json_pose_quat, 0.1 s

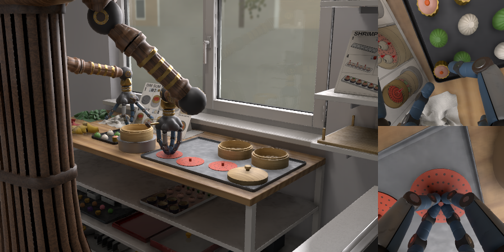R 548 -193 27, 0 0 -100, 97 23 0, 10, tips 0 -15 180, 15 0 180, 0 14 180, -14 0 180. L 809 280 62, 1 -4 -100, -95 -31 0, 46, tips 0 33 179, 146 0 157, 0 -33 178, -144 0 159. Base. Camera -1127 -1369 670, 82 52 -25, 53 -85 0
{"right": {"position": [0.548, -0.193, 0.027], "rotation": [0.000, 0.620, 0.785, 0.001], "gripper": 0.010, "thumb": [0.000, -0.015, 0.180], "index": [0.015, 0.000, 0.180], "middle": [0.000, 0.014, 0.180], "ring": [-0.014, 0.000, 0.180]}, "left": {"position": [0.809, 0.280, 0.062], "rotation": [0.014, 0.809, -0.587, 0.017], "gripper": 0.046, "thumb": [0.000, 0.033, 0.179], "index": [0.146, 0.000, 0.157], "middle": [0.000, -0.033, 0.178], "ring": [-0.144, 0.000, 0.159]}, "base": [0.000, 0.000, 0.000]}

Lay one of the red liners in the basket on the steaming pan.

{"right": {"position": [0.548, -0.194, 0.025], "rotation": [0.000, 0.620, 0.785, 0.000], "gripper": 0.000, "thumb": [0.000, -0.011, 0.177], "index": [0.008, 0.000, 0.176], "middle": [0.000, 0.007, 0.175], "ring": [-0.007, 0.000, 0.176]}, "left": {"index": [0.147, 0.000, 0.157], "ring": [-0.146, 0.000, 0.157]}}
